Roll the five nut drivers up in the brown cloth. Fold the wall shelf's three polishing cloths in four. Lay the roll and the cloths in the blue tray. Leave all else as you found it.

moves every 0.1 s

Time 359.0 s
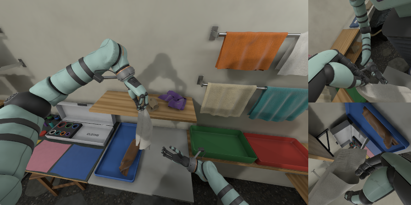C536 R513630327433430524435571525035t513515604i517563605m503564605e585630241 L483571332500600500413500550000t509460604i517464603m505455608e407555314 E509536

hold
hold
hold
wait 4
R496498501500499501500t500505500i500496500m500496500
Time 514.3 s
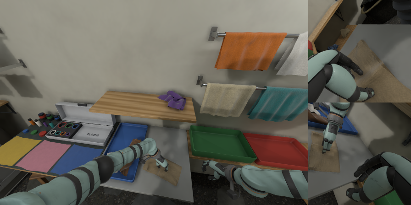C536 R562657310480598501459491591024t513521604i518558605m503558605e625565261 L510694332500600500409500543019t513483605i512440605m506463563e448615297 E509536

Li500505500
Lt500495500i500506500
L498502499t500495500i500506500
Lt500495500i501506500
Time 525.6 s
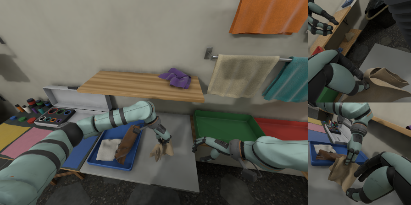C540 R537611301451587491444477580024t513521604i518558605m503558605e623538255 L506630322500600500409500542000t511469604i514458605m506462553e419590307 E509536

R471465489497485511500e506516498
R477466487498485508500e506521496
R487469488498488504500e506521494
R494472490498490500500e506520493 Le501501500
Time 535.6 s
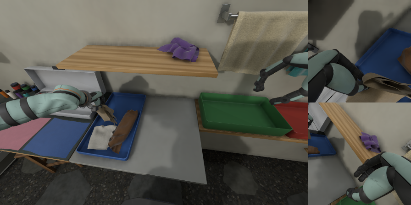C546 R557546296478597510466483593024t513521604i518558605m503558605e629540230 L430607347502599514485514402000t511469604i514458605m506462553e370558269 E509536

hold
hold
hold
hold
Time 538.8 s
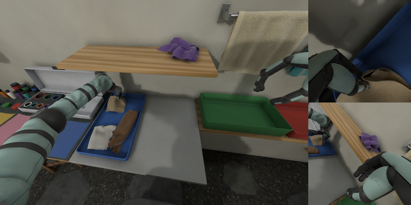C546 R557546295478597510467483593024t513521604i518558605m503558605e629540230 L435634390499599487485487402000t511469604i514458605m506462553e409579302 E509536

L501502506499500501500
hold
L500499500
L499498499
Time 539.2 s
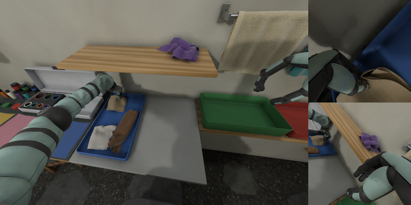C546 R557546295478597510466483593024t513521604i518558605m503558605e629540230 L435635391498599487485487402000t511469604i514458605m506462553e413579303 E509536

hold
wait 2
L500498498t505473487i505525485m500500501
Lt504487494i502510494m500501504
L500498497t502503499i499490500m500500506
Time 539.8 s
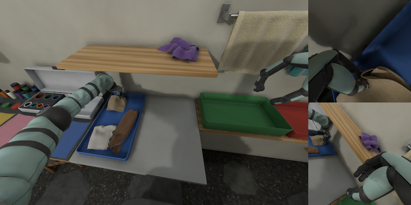C546 R557546295478597510466483593024t513521604i518558605m503558605e629540230 L435635391498599487486487402000t511468604i515457605m506463555e412579303 E509536

L500497497t502509500i498485500m500501508
Lt502512501i497485500
L499498498t501508501i499491500m500500502
L499498498i500498500m499500502
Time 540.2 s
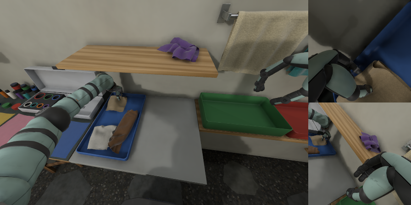C546 R557546295478597510466483593024t513521604i518558605m503558605e629540230 L435635390498599487486487402012t513478604i513443605m506463561e412579303 E509536

hold
L500498498m500500501
Lt500499500
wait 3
L500493502501500500500
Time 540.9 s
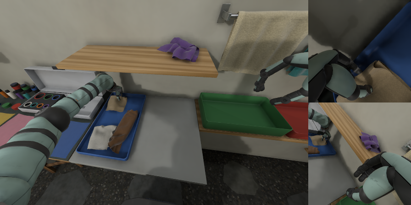C546 R557546295478597510466483593024t513521604i518558605m503558605e629540230 L435634390498599487486487402012t513478604i513443605m506463562e411579303 E509536

L500487505503500499500
L500481500506500499500
L501477493509500499500
L501479486510500498500
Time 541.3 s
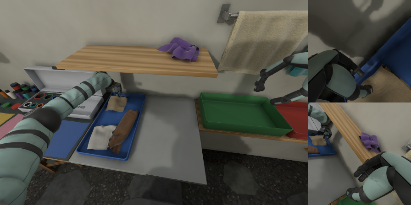C546 R557546295478597510466483593024t513521604i518558605m503558605e629540230 L436626390499600498486498401012t513478604i513443605m506463562e405577301 E509536

L502483480510501498500
L505488474507502498500
L508492470504502498500
L510494467503503499500
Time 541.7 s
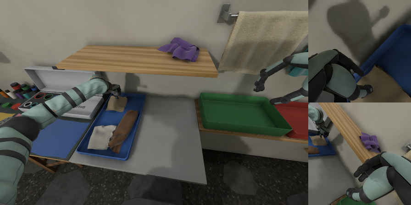C546 R557546295478597510466483593024t513521604i518558605m503558605e629540230 L439622379502600508483508402012t513478604i513443605m506463562e393577292 E509536

L511495464503503499500
L513495462503502499500
L514495461503502499500
L514495463503503499500
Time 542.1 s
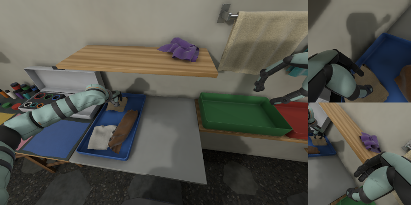C546 R557546296478597510466483593024t513521604i518558605m503558605e629540230 L444620363503599514480514403012t513478604i513443605m506463562e384577284 E509536

L515494466503503499500
L516493470501503500500
L516492472499504500500
L516490474498504500500
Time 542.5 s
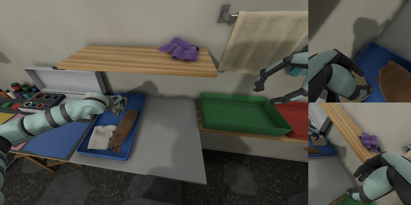C546 R557546296478597510466483593024t513521604i518558605m503558605e629540230 L451618351504599516475516404012t513478604i513443605m506463562e381576281 E509536

L517488474497504501500e500493505
L519487474497504501500e502493508
L519486476498504500500
L520484476498504500500
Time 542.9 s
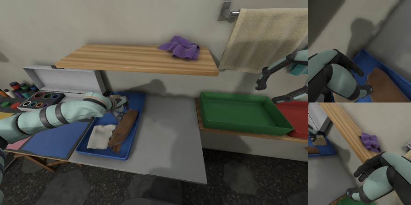C546 R557545295478597510466483593024t513521604i518558605m503558605e629539230 L460611338504599512469513406012t513478604i513443605m506463562e381573282 E509536

L521484476497504501500
R500499498 L522483477497504501500
L523482478497504501500
L524481479498504501500
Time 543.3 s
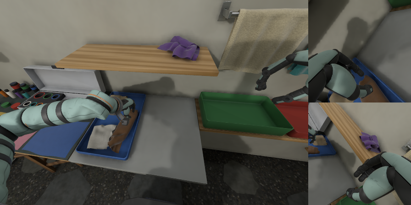C546 R557545295478597510467483593024t513521604i518558605m503558605e629539230 L470603329503600508463508407012t513478604i513443605m506463562e386571288 E509536

L524481480498504500500
L523481482498503500500
L521483484498503501500
L517486488498503500500
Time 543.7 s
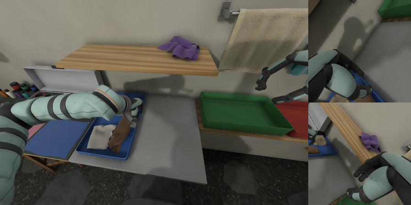C546 R557545295478597510467483593024t513521604i518558605m503558605e628539230 L480596321502600505458506409012t513478604i513443605m506463562e394567296 E509536

L512489491
L505494495499501500500
L501497498
hold
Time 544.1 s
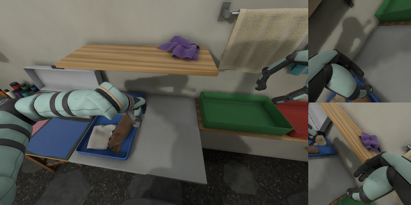C546 R557545295478597510466483593024t513521604i518558605m503558605e629539230 L482594320502600504457505410012t513478604i513443605m506463562e397565299 E509536

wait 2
L499498499
R500499499e500499499 L499495499e499494499
R499500499e501498498 L500492499e499488498
Re501497499 L500491498e499487497
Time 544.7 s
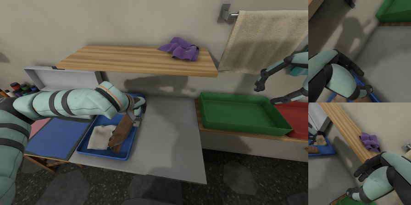C546 R557546296478597510467483593024t513521604i518558605m503558605e629540230 L482594320502600504457505410012t513478604i513443605m506463562e397563299 E509536

Re501497499 L499490498e499487496
Re501497498 L499487499e499486496
Re501496498 L499485499e500484495
Re501495497 L500485499501500500500e500482495
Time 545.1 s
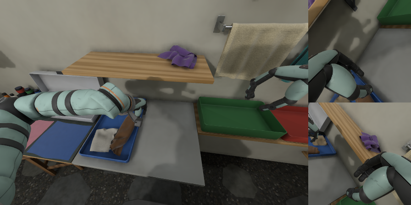C544 R558553299478597510466483593024t513521604i518558605m503558605e629544232 L483595324502600504457505410012t513478604i513443605m506463562e397562301 E509536

Re501494497 L500483499e500480495
R500500499e500495497 L499481499e500480494
Re500494497 L499480499e500479494
Re500494497 L500480499e500478494
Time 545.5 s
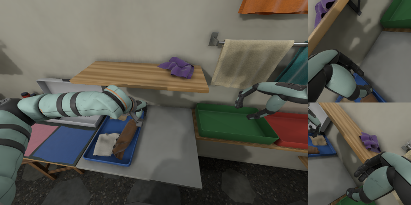C542 R559561303478597510467483593024t513521604i518558605m503558605e630549234 L483596328502600505457506410012t513478604i513443605m506463562e397561303 E509536

Re500494497 L500479499e500478495
Re500494497 L499478499e500477495
Re499495497 L499478499e500477495
Re499495497 L499477500e500477495
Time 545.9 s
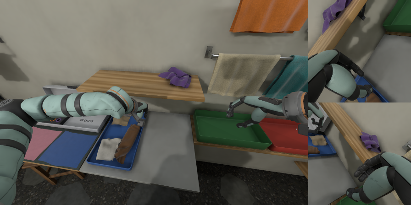C540 R559573309478597510467483593024t513521604i518558605m503558605e631558238 L484597333502600505457505410012t513478604i513443605m506463562e398562306 E509536

Re499495496 L499477499e500477496
R499499498e499496497 L499478499e501478496
Re498496497 L500478499e501478496
Re498495496 L500478499e501478496
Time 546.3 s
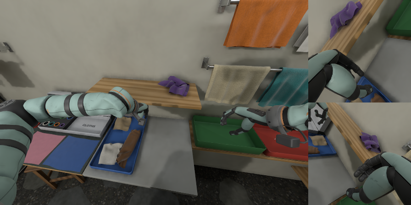C538 R560583312478597510467483593024t513521604i518558605m503558605e631565240 L485598337502600505457505410012t513478604i513443605m506463562e399561308 E509536

Re498495496 L499480499e500479496
Re497495496 L499481499e500480497
Re497496496 L499483499e500481497
R500498499e497496496 L499484500e500482498
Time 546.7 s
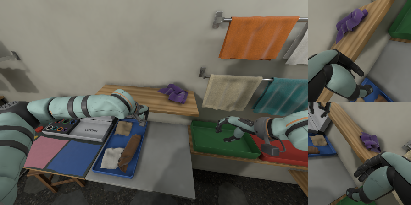C537 R560593315478597510467483593024t513521604i518558605m503558605e630573241 L485600340502600505457505410012t513478604i513443605m506463562e399562309 E509536

Re497496497 L500485500e501485498
R499498499e498497498 L500486499499500500500e501487499
Re498497498 L499487499e500488499
Re498498498 L499490499e500491499
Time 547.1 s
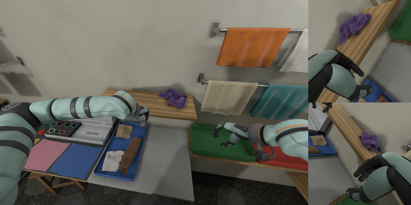C537 R561599317478597510467483593024t513521604i518558605m503558605e629578240 L485601342502600504457504410012t513478604i513443605m506463562e400562310 E509536

L499491499e499493499
R499498499 L499494499e500494500
Le499496500
hold
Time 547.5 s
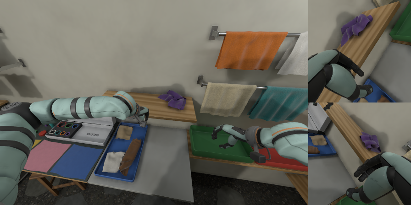C536 R561602317478597510467483593024t513521604i518558605m503558605e629580241 L485601343502600504457505410012t513478604i513443605m506463562e400562310 E509536

hold
hold
L506494500t500506500i500494500
L514490502500500499500
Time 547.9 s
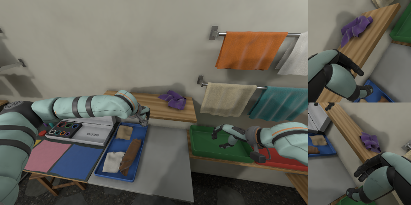C536 R561602317478597510467483593024t513521604i518558605m503558605e629580241 L488600343502600504457505410016t513480604i513440605m506463562e401562311 E509536

L521487505499501499500
L527484508498501499500
L532484510498501499500
L534484512498501499500
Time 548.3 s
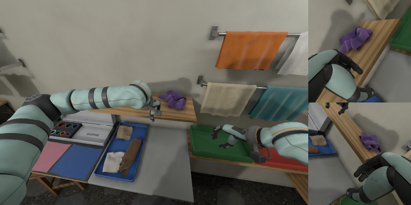C536 R561602317478597510467483593024t513521604i518558605m503558605e629580240 L500594347503600500456502410021t513483604i513437605m506463562e412559316 E509536

L534486513499501498500
L533488514499501498500
L532491516498501498500
L532494517499501498500
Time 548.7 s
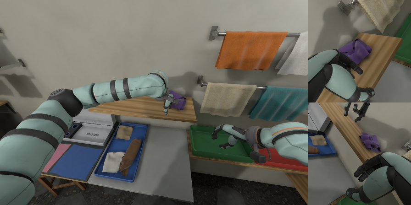C536 R561602317478597510467483593024t513521604i518558605m503558605e629580240 L516590354505600497455500411021t513484604i513437605m506463562e427557321 E509536

L533497519500501498500
L534499521500501498500
L536500523500500498500
L536502525
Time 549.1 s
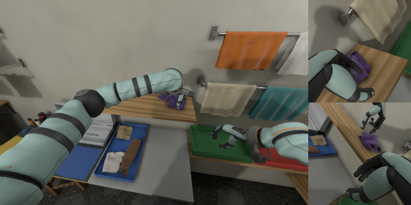C536 R561602317478597510467483593024t513521604i518558605m503558605e629580240 L530590363507600495454499411021t513484604i513437605m506463562e445558322 E509536

L531504526501500498500
L524506526501500498500
L514509522501500498500
L504512518
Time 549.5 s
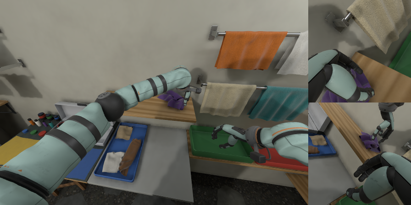C536 R560602317478597510467483593024t513521604i518558605m503558605e628580240 L541594374509599495454499411021t513484604i513437605m506463562e461559319 E509536

L499514513
L497514508
L497508503
L498502500
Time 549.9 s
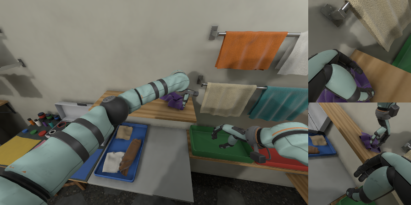C536 R560601317478597510467483593024t513521604i518558605m503558605e629580240 L541600378509599495454500411021t513484604i513437605m506463562e465562317 E509536

hold
L499498498
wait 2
L498498499
hold
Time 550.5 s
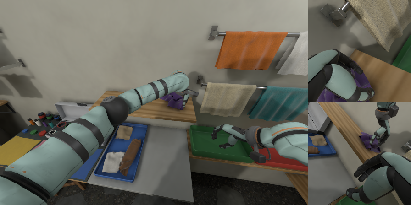C536 R560601317478597510467483593024t513521604i518558605m503558605e629580240 L541600378509599496454500411021t513484604i513437605m506463562e465562317 E509536

L497498499
hold
L498498498
L498498498
hold
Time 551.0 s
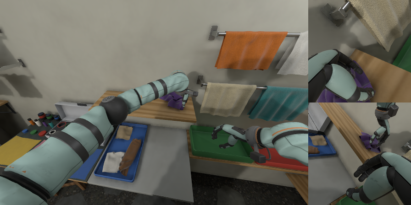C536 R560601317478597510467483593024t513521604i518558605m503558605e629580240 L541600378509599496454500411021t513484604i513437605m506463562e464562318 E509536

hold
L498500499
L497502500500500501500
L497504501501500503500
L497506501502500503500
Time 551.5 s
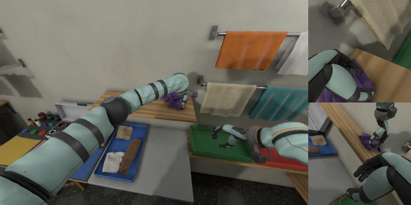C536 R560601317478597510467483593024t513521604i518558605m503558605e629580240 L540601379508600496454500411021t513484604i513437605m506463562e465562317 E509536

L497508500502499503500
L497509500501499503500
L497508500
L498507499
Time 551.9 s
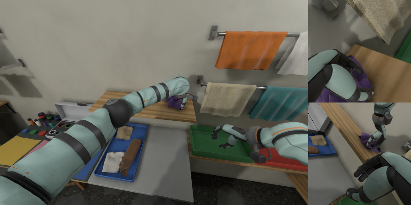C536 R560601317478597510467483593024t513521604i518558605m503558605e629580240 L540606380503600498454499411021t513484604i513437605m506463562e466564317 E509536

L498506499
L498503499
L498500499
hold
